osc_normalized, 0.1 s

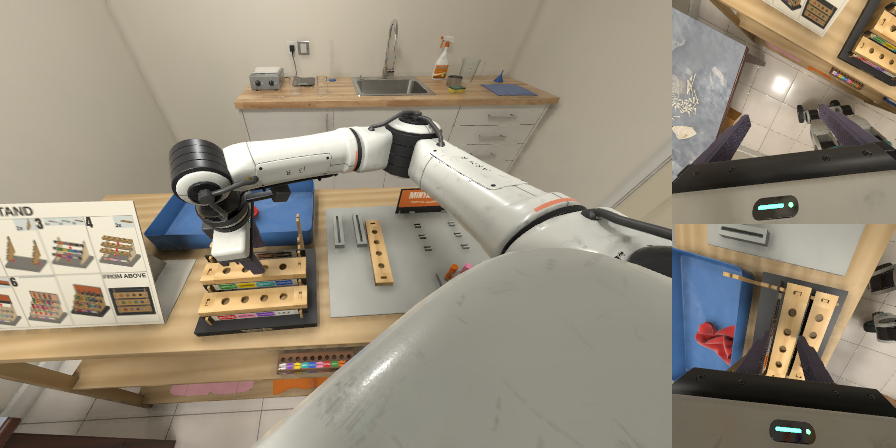R 475 -91 163, 22 -12 -97, -86 44 -25, 51. L 380 330 324, 0 0 -100, 0 -100 0, 128. Base. Head -37 45. Camera 135 -49 561, 56 -43 -71, -60 -80 0

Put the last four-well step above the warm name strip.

[-0.032, -0.095, 0.006, -0.006, 0.011, 0.100, 0.14, 0.000, 0.000, 0.000, 0.000, 0.000, 0.000, -1.00, 0.000, 0.000, 0.000, 0.000, 0.000]
